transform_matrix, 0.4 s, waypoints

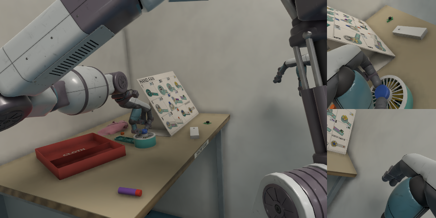R 512 -396 180, 34 5 -94, 93 15 34, 119, tips 21 -14 152, 30 130 154, 6 130 154. L 551 273 54, 1 0 -100, -71 71 0, 12, tips 24 -35 134, 26 -79 135, 9 -55 81. Base. Camera -432 378 358, 96 -20 -21, -22 -97 -8
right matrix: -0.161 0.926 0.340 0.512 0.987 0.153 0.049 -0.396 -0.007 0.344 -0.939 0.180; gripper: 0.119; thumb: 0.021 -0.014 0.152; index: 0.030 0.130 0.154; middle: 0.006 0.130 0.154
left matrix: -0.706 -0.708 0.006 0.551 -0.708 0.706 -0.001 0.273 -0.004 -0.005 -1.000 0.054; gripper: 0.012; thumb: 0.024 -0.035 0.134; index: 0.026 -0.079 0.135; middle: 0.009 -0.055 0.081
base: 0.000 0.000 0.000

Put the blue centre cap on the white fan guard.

right matrix: -0.161 0.927 0.340 0.512 0.987 0.153 0.049 -0.396 -0.007 0.344 -0.939 0.180; middle: 0.006 0.130 0.155
left matrix: -0.706 -0.708 0.006 0.551 -0.708 0.706 0.000 0.273 -0.004 -0.004 -1.000 0.048; gripper: 0.000; thumb: 0.024 -0.038 0.132; index: 0.027 -0.075 0.133; middle: 0.009 -0.055 0.080
